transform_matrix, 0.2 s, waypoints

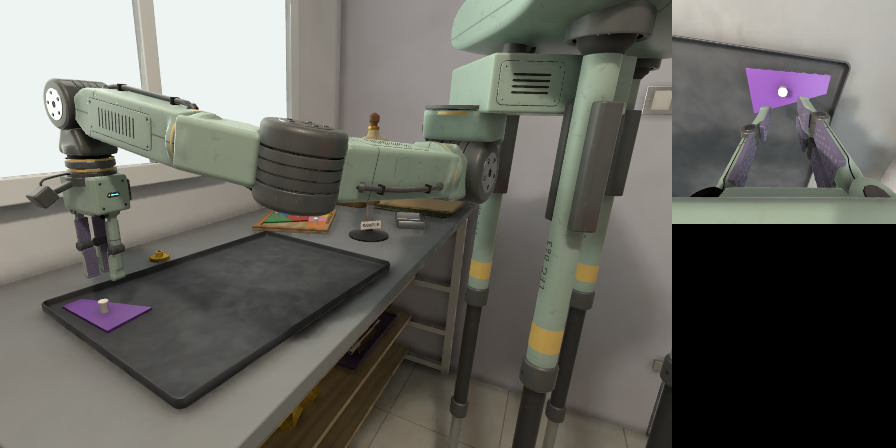R 804 102 82, 0 -1 -100, 89 -45 0, 33. Base. Camera 443 665 319, -1 -96 -27, -100 0 2
matrix: 0.454 0.891 -0.004 0.804 0.891 -0.454 -0.006 0.102 -0.007 -0.001 -1.000 0.082; gripper: 0.033
base: 0.000 0.000 0.000

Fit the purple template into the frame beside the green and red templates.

matrix: 0.454 0.891 0.000 0.810 0.891 -0.454 0.000 0.118 0.000 0.000 -1.000 0.066
